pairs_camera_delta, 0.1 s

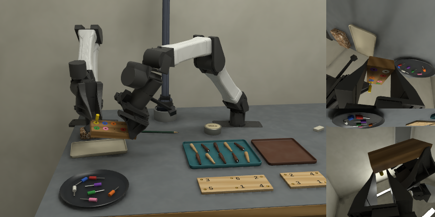R -208 28 1036, 49 32 -81, 86 -6 50, 30. L -100 69 1062, -58 74 34, 23 55 -81, 60. Camera 517, -1 -95 -33

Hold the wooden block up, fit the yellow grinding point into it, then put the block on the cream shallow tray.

R: position x=-10 y=-9 z=+10 rotation rx=-0.1 ry=+0.2 rz=+0.0 | L: position x=+0 y=+0 z=+0 grip=-10
